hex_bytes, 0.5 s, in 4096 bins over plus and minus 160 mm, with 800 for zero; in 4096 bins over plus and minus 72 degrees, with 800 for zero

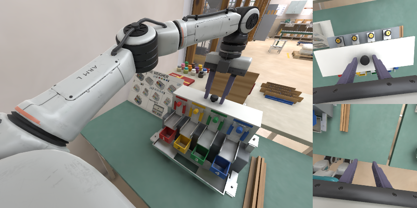R 417 283 -94, 0 100 0, 79 0 -61, 49. L 235 275 405, 0 100 0, 78 0 -63, 50. Base. Head 38 37. Camera 1376, 0 60 80, 100 0 0

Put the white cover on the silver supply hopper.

7FC7FE7FC80080080014158061D7358058018010F8800800800800800
